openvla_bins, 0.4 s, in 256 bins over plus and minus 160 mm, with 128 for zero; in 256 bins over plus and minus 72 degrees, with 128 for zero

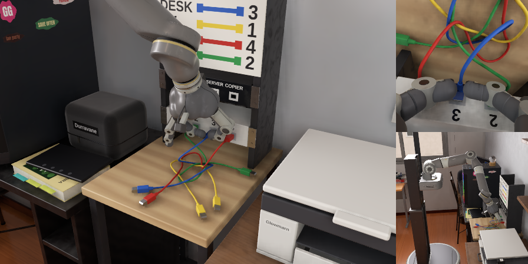R 21 11 930, 23 64 73, -91 -12 40, 7, tips 0 -18 159, 30 95 176, 0 12 160, -30 95 177. Camera 495, 0 -90 -44

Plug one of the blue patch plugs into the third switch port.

131 125 133 128 127 126 0 128 128 128 128 128 128 128 128 128 128 128 128
